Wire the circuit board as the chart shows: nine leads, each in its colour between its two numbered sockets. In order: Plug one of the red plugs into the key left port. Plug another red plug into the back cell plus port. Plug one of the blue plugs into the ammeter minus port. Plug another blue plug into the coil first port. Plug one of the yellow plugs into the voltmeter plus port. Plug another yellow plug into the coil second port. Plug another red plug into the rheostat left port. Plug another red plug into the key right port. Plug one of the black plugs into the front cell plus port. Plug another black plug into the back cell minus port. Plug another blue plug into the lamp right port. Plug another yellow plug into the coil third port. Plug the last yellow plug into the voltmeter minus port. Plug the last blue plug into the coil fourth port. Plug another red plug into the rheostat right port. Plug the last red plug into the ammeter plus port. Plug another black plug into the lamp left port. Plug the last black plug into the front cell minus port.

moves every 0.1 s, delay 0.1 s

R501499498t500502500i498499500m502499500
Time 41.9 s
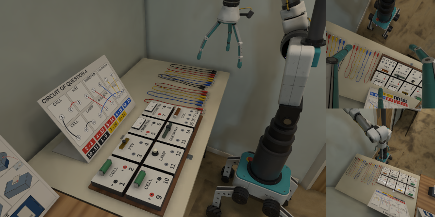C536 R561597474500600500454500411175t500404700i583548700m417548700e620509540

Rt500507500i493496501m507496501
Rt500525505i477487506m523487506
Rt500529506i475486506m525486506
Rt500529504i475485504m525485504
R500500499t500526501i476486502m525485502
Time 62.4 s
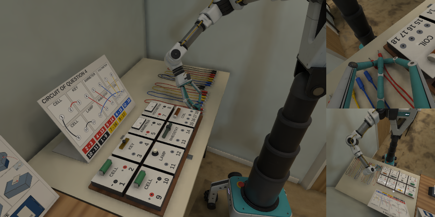C536 R544674483545573449413549493014t500496700i512508697m518490679e574559546

Rt500511495
Rt500511494
Rt500512494
hold
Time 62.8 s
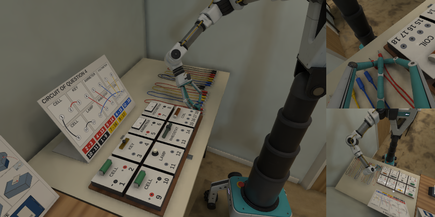C536 R544674483545573449413549493013t500498698i513509697m518490679e574559546

hold
R500489499
R500477498
R498459495501500503500e507474517
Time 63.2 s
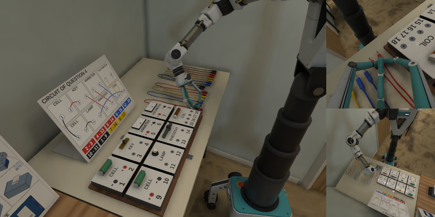C536 R544673483545573449413549493013t500499697i513510697m518490679e575558547

R497445493502499506500e510464522
R495433489505498511500e514455526
R493428485507496514500e518454526
R486430476508496518500e511458518
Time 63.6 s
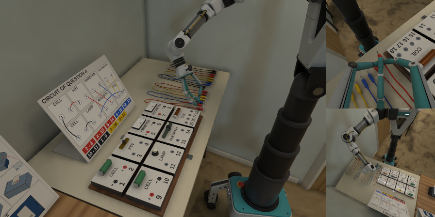C536 R542657481540578452410542494013t500499697i513510697m518490679e579545555

R479437466509495521500
R471451457509495522500
R466463450510495523500
R464475447510495523500
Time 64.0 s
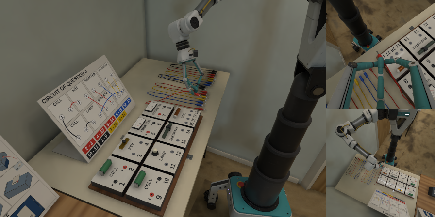C536 R534639472523590463403522492013t500499697i513510697m518490679e577535555

R463483447510495524500
R464490447509495524500
R464494448509495524500e466502468
R465497448509495524500
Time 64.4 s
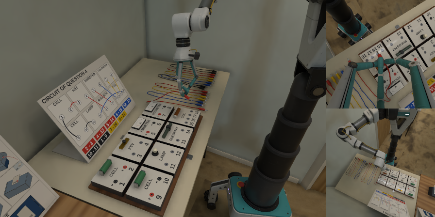C536 R520634457501597474401498488013t500499697i513511697m518490679e565535546

R465498449510495524500
R465498448510495525500
R465499449510495525500
R464500448510495525500
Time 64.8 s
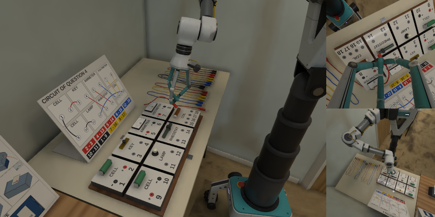C536 R506634442478596485405475480013t500499697i513511697m518490678e554538532

R463500447510495524500e472518445
R461501445510495524500e473516440
R459501443510495524500e476516436
R458504442509495524500e480518433
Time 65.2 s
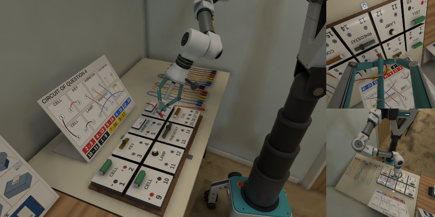C536 R492634426455589494416455471012t500499697i513511697m518490678e544544513

R457507442509495524500e485521431
R460517446508495522500e491526432
R466527453508496519500e498530438
R477536467506497513500e504532453
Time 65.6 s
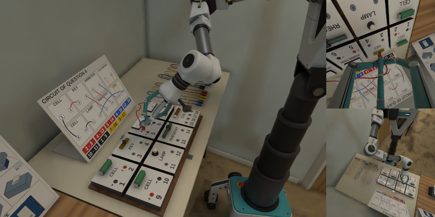C536 R477637409434576499430439462012t500499697i513511697m518490678e540551490

R487541481503498509500e508532468
R494538492
R499532498
R500519499
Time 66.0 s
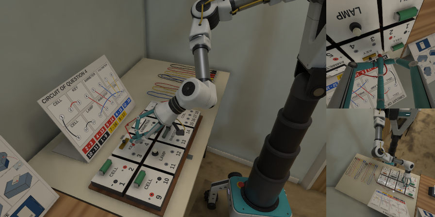C536 R472648402428569501437435458012t500499697i513511697m518490678e542560482

hold
hold
R501500499
hold
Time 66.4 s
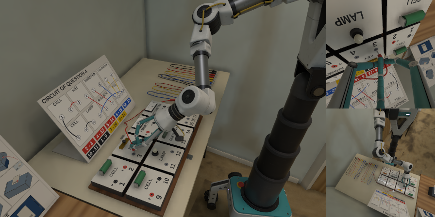C536 R471652402427569500438434458012t500499697i513511697m518490678e543562481

hold
R503502500500501506500
R504504500500501512500
R506506500500501515500
R505505499500501514500
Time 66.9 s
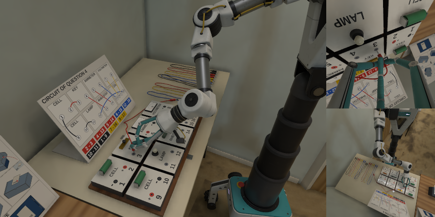C536 R472653403421562501443429458012t500499697i513511697m518490678e545565481

R504504499e510521497
R503504499500500505500e509518500
R502504499e507514501
R501504499
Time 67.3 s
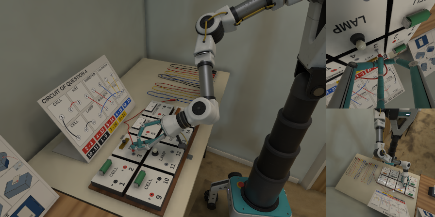C536 R472654403417555502449425459012t500499697i513511697m518490678e547571480

R501504499500500501500
R501505499
R502506499
R502508500
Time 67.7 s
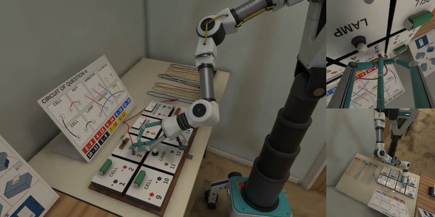C536 R472656403416555502450424459012t500500696i513512697m518490678e548573480

R502508499
R502507499
R501506499
R501503499
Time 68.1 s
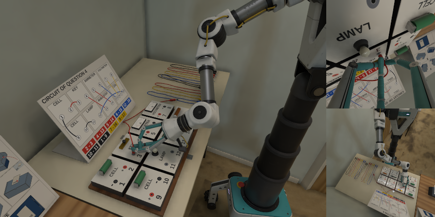C536 R472657403416554502450424459014t500501696i512514697m518490678e549574479

hold
hold
hold
Rt500496502i503501500
Rt500494504i509505500
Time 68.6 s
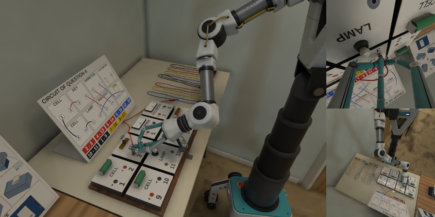C536 R472658403416554501450424459014t500501696i512514697m518490678e549574479

Rt500493504i508504499
Ri509504499
Rt500501499i502499501
Rt500503498i500496503
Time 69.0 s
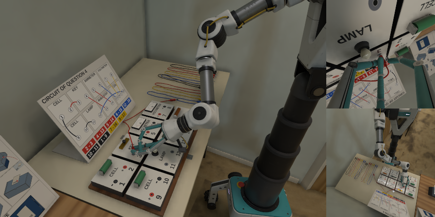C536 R473658403416555501450424459024t500494700i522519696m518490678e549574479

Rt500503498i498494503
Rt500502499
hold
hold
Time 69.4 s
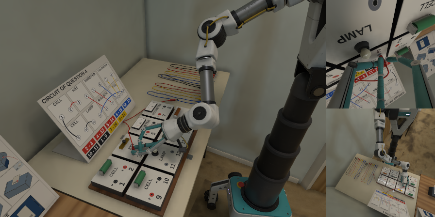C536 R473658403416555501450424459019t500498698i521513699m518490678e549574479

R499496500502500497500i500499500
R498493500504500494500
R497490499505500492500
R497489498506500491500
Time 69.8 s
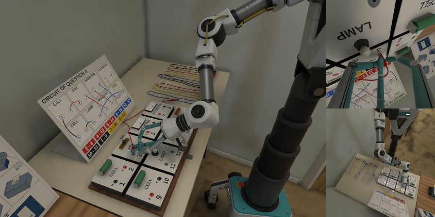C536 R472657403419559503446428457018t500498698i521512699m518490678e548572479

R497490496506500491500
R498492495506499491500e491484492
R499494496504499493500
hold
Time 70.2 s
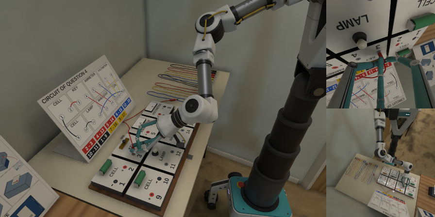C536 R471655402425566506440436452018t500498698i521512699m518490678e545568477

hold
R501499499
hold
hold
Ri488493496
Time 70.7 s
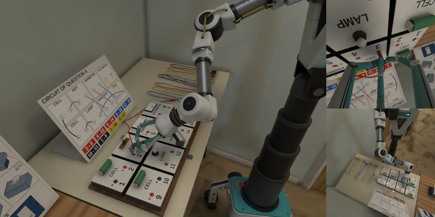C536 R471655402426567506439437452018t500498698i521512699m518490678e545567477

hold
Ri488493496
Ri489493495
Rt500501500
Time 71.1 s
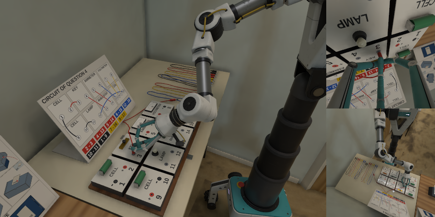C536 R471655402426567506439437452012t500498698i512507696m518490678e545567477

Rt500502500
Rt500503499
Rt500504499
Rt500505498
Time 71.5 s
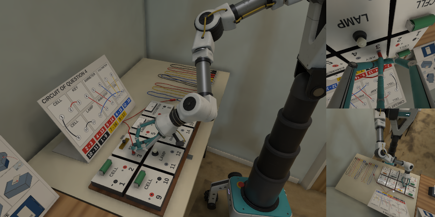C536 R472655402426567507439437452011t500498698i512507696m518490678e545567477

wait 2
Rt500501499
R500500498
R500501498
R500503498t500503499
